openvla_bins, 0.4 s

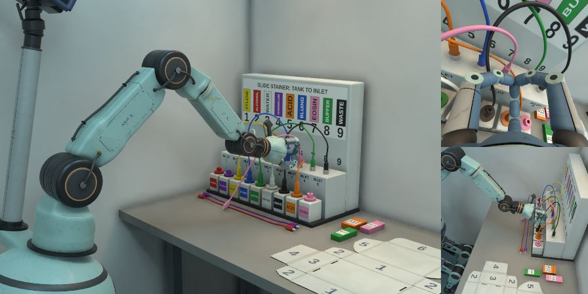R 247 24 1824, 74 14 66, 63 21 -75, 3, tips 0 -9 131, 8 4 131, -8 5 131. Base. Camera 610, 0 -98 -21

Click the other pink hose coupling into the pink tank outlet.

104 132 99 131 129 123 11 128 124 130 133 131 131 124 131 131 128 128 128
